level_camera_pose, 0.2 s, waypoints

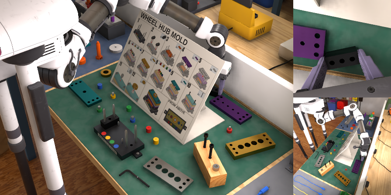R 239 958 1207, 1 100 -1, -88 2 48, 58. Base. Camera 1861, 0 64 77, 100 0 0
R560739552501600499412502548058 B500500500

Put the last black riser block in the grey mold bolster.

R560738552500600500412500548048
